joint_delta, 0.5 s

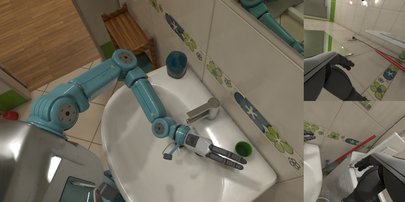R joints 123 8 -79 97 -99 100 -93, 433 32 1245, 0 0 -100, 100 0 0, 96, tips 15 -12 123, 21 106 124, 4 106 125. L joints 25 67 -45 120 -67 -39 112, 541 270 1072, 92 -10 -38, -34 26 -90, 96, tips 15 12 123, 21 -106 124, 4 -106 125. Torso joints 337. Camera 440 112 1712, -24 41 -88, 95 29 -13

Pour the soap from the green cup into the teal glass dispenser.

L492490492499502477560500t500500500
